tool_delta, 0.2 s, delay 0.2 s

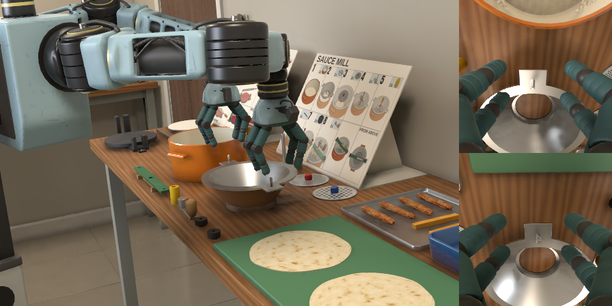R 66 363 1274, 0 100 0, -92 0 -39, 54, tips 19 -35 131, 19 35 131, -19 35 131, -19 -35 131. L -42 363 1531, 0 100 0, 92 0 39, 54, tips 19 35 131, 19 -35 131, -19 -35 131, -19 35 131. Base. Camera 490, -2 25 97, 100 8 0

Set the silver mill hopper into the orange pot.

R499502529500500500501t500500500i500500500m500500500r500500500 L500498529500500500499t500500500i500500500m500500500r500500500
